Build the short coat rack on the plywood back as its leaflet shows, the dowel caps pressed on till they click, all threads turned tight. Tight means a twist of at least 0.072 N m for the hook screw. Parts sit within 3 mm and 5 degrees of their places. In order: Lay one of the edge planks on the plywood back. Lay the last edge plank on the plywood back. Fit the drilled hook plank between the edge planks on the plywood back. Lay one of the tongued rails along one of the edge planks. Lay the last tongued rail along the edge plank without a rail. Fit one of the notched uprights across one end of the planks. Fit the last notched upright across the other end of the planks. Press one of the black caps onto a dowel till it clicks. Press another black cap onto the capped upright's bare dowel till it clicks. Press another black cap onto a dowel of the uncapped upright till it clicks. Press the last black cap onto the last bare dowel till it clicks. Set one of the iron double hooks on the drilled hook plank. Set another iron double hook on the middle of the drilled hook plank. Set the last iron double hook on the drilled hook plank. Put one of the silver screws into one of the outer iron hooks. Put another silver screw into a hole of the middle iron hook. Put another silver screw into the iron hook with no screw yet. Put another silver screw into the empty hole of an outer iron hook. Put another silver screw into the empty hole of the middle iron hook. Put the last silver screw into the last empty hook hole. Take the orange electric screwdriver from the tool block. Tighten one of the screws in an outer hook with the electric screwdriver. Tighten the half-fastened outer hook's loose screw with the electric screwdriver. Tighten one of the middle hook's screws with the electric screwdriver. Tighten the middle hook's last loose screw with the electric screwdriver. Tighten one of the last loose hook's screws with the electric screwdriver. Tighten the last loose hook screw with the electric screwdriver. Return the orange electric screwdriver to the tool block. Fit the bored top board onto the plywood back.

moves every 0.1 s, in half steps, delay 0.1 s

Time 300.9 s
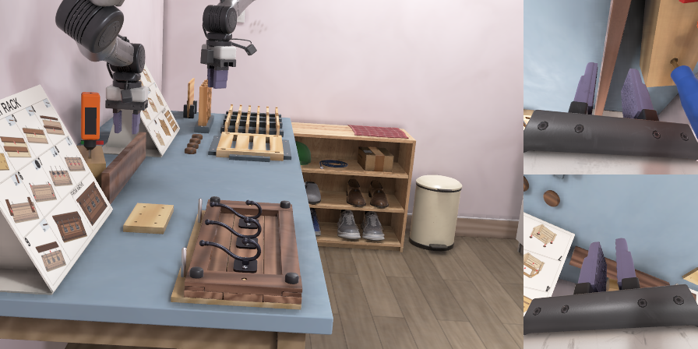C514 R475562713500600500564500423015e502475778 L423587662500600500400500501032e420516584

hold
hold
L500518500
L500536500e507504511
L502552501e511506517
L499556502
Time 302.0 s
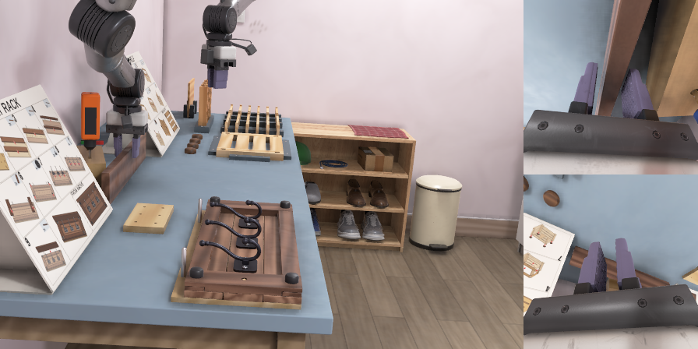C514 R475562713500600500564500423015e502475778 L423602662500600500400500500032e425518589

L498500499
hold
hold
L500500500500500500468
hold
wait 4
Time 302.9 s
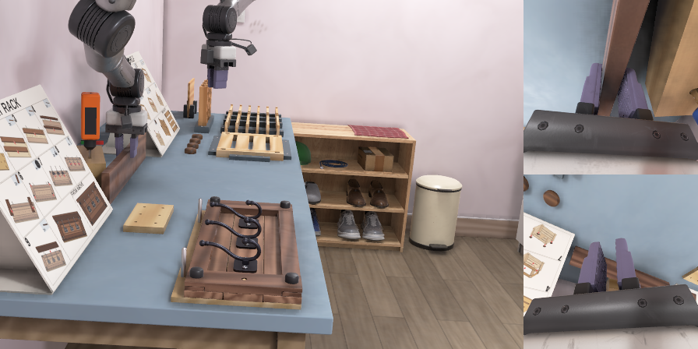C514 R475562713500600500564500423015e502475778 L423602662500600500400500500018e424518589

hold
hold
L500488500
L500464500
L502436494
L509410484
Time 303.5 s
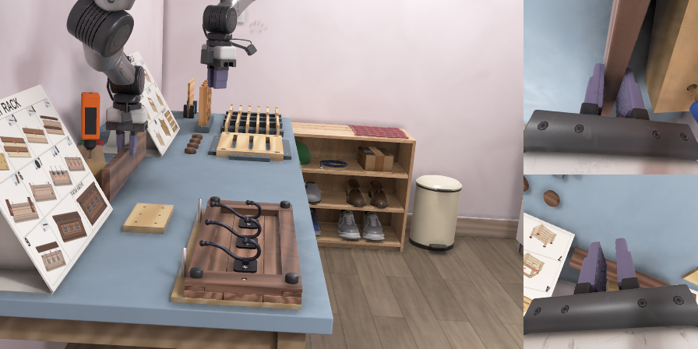C514 R475562713500600500564500423015e502475778 L423598662500600500400500500017e423518588

L522420456e476486435
L536456420e492490413
L549488392e512494395
L552500385e522494393
L550500388e525488396
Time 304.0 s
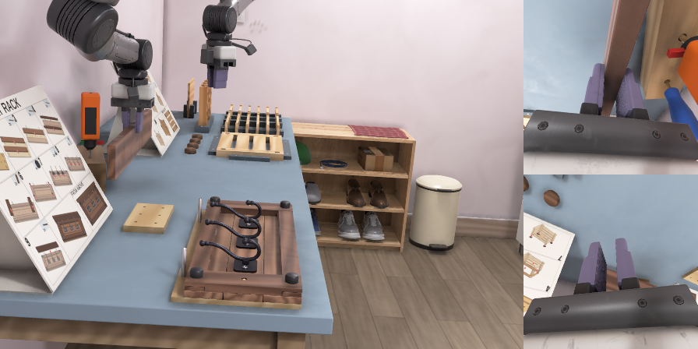C514 R475562713500600500564500423015e502475778 L431583646500600500400500500017e421515567

L551500389e531482398
L553500388e534476401
L553500388e535472402
L550500388
L550500388
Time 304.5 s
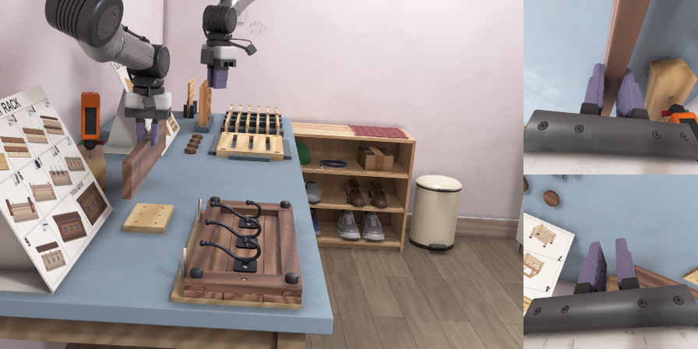C514 R475562713500600500564500423015e502475778 L445583615500600500400500500017e429509539

L550498388
L553498388
L553500388e546442421
L550500388e544438429
L550498388e548436433
